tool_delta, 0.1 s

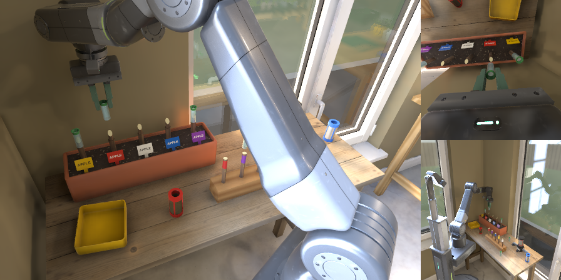R -266 423 655, 0 100 0, -91 0 -40, 20. Base. Camera 684, 3 63 77, 100 -4 0

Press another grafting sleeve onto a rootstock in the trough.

R500501517500500500491 B500500500
